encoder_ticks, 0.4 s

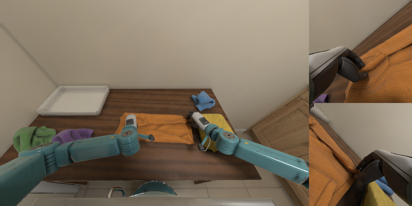R joints 24 59 -58 119 -26 -34 82, 472 -205 831, 47 17 -87, 81 29 50, 13, tips 15 33 124, 21 61 125, 4 60 125. L joints 43 29 -79 120 -13 -101 90, 440 116 832, 27 7 -96, -92 -25 -28, 21, tips 15 -29 124, 21 -65 126, 4 -65 125. Torso joints 301. Base. Head 0 49. Camera 149 0 1354, 66 0 -75, 0 -100 0
2325,2723,1385,3397,1756,1658,2977,13,15,33,124,21,61,125,4,60,125,2543,2383,1149,3417,1900,903,3068,21,15,-29,124,21,-65,126,4,-65,125,301,0,0,2048,2048,2602

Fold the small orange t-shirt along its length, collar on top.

2329,2745,1386,3430,1776,1643,2970,13,15,32,124,21,62,126,4,61,125,2582,2388,1246,3391,2132,927,3003,21,15,-29,124,21,-66,126,4,-65,125,301,0,0,2048,2049,2602
